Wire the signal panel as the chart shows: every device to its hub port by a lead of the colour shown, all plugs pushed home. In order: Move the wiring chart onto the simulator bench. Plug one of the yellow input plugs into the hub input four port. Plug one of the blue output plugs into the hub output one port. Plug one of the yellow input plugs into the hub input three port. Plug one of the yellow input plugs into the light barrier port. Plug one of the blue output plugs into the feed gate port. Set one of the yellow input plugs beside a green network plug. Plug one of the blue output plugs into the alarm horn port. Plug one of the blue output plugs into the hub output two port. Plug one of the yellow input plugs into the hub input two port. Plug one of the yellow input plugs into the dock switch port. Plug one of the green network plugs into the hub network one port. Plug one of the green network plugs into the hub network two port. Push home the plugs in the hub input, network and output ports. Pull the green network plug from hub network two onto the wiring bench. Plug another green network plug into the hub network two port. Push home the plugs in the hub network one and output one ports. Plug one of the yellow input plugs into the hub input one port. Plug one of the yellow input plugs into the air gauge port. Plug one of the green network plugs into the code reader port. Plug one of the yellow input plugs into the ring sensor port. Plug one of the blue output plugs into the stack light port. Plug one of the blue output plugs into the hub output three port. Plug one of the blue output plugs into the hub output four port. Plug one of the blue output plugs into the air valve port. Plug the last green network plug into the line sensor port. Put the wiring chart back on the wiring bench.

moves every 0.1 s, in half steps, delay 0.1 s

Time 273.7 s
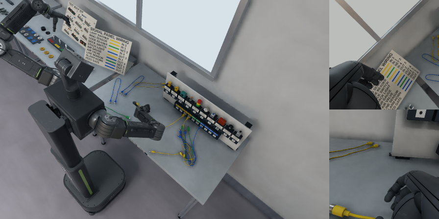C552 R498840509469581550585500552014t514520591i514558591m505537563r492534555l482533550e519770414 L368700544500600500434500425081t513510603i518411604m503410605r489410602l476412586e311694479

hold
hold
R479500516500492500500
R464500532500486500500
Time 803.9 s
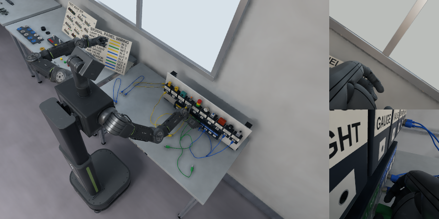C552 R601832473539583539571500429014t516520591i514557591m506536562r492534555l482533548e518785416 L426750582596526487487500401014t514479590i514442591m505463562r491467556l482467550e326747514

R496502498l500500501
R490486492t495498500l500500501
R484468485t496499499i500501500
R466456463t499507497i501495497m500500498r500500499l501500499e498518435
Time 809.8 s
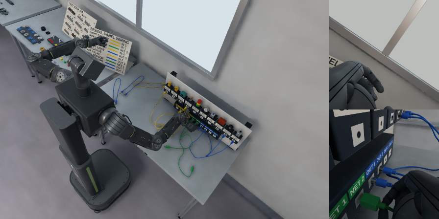C552 R597835469536581547575505434000t513533590i516542591m506538553r492535547l482535543e516790406 L426750582596526487487500401014t514479590i514442591m505463562r491467556l482467550e326747514

R505494509t502510494i502491493
R507494510t503510494i502490493
R508494512
R511494515
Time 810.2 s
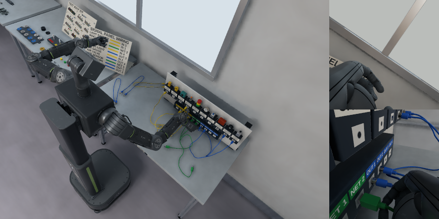C552 R597835469536581546575505434000t513534590i516542591m506538553r492536547l482535543e516790407 L426749581596526487487500401014t514479590i514442591m505463562r491467556l482467550e327747514

R512494516
hold
hold
hold
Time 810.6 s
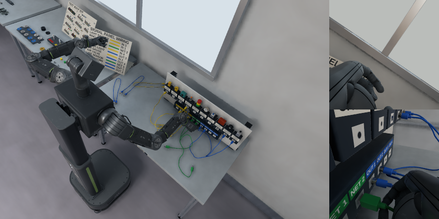C552 R598835469536581546575505434000t513534590i516542591m506538553r492536547l482535543e516789408 L426749581596526487487500401014t514479590i514442591m505463562r491467556l482467550e327747514

hold
R508494512t503509495i502492495m500499501
R505494509t502502498i500500498m500499504r500499502l500500502
R503496506t501494500i499509500m500499507r500498506l501498506
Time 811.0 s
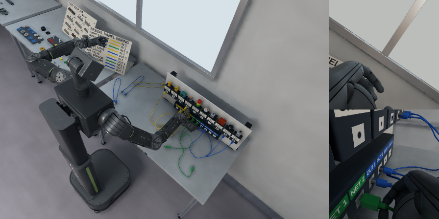C552 R598835469536581547575505434000t513534590i516542591m506538553r492536547l482535543e516789408 L426749581596526487487500401014t514479590i514442591m505463562r491467556l482467550e327747514

R501496501t501490502i498512501m500499508r500499505l500499504
R499496496i498512502
R499498493t500495500i499509501m499500506r500500502l500500501
R498500491i499506500
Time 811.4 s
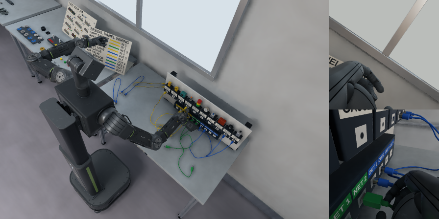C552 R597835470536580547575505434005t514526591i515553591m506536560r492534552l482534548e516790407 L426750582596526487487500401014t514479590i514442591m505463562r491467556l482467550e326747514

R496498493i500501500r500500502l500500501
R493480490i500498500r500500502l500500501
R491462484t500496500i500501500m500501501l500500501e508496474
R476450468i500501500m500501500l500499501
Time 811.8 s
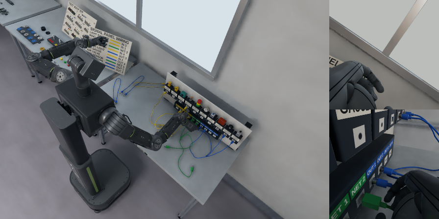C552 R597834469536581547575505434009t514525590i514557592m505536564r492534555l482533549e516790406 L426750582596526487487500401014t514479590i514442591m505463562r491467556l482467550e326747514

R464448452m500500499
R464462454m500500498
hold
hold
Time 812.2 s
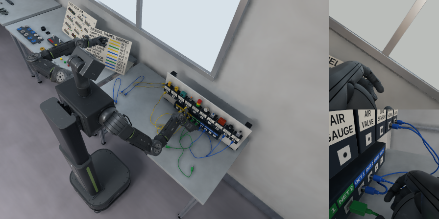C552 R593827464536581547575505434013t514521590i514558592m505537563r492534555l482533550e515791397 L426750582596526487487500401014t514479590i514442591m505463562r491467556l482467550e326747514

R496496496
hold
hold
R512504511t500502500i500497500
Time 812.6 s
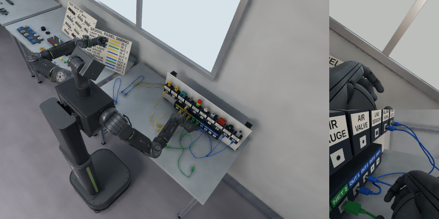C552 R592826462536581547575505434014t514521590i514558592m505537562r492534555l482532550e515791395 L426750582596526487487500401014t514479590i514442591m505463562r491467556l482467550e326747514

R526510523i500498499
R532516533t500505499i500495498m500500498r500500499l501501499
R530520533t500502500i500499500m501500500r499500500l501500500
Rt500502499i500497499r500500499
